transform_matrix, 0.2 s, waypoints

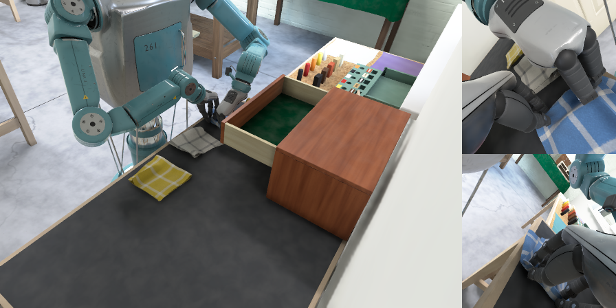R 319 44 18, 10 10 -99, -5 99 10, 0, tips 13 39 125, 22 55 126, 3 54 127. L 400 39 16, 5 5 -100, -3 100 5, 0, tips 14 -38 125, 21 -52 126, 4 -51 126. Base. Camera 926 -669 687, -43 61 -67, 78 62 6
right matrix: -0.994 -0.046 0.097 0.319 -0.036 0.994 0.105 0.044 -0.101 0.101 -0.990 0.018; gripper: 0.000; thumb: 0.013 0.039 0.125; index: 0.022 0.055 0.126; middle: 0.003 0.054 0.127
left matrix: -0.998 -0.033 0.048 0.400 -0.030 0.998 0.054 0.039 -0.049 0.053 -0.997 0.016; gripper: 0.000; thumb: 0.014 -0.038 0.125; index: 0.021 -0.052 0.126; middle: 0.004 -0.051 0.126
base: 0.000 0.000 0.000

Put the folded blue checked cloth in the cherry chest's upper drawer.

right matrix: -0.994 -0.047 0.094 0.318 -0.037 0.994 0.103 0.045 -0.099 0.099 -0.990 0.022; thumb: 0.017 0.055 0.119; index: 0.021 0.044 0.122; middle: 0.004 0.046 0.122
left matrix: -0.998 -0.033 0.048 0.401 -0.031 0.998 0.053 0.040 -0.049 0.051 -0.997 0.020; thumb: 0.017 -0.055 0.119; index: 0.020 -0.040 0.121; middle: 0.005 -0.046 0.122
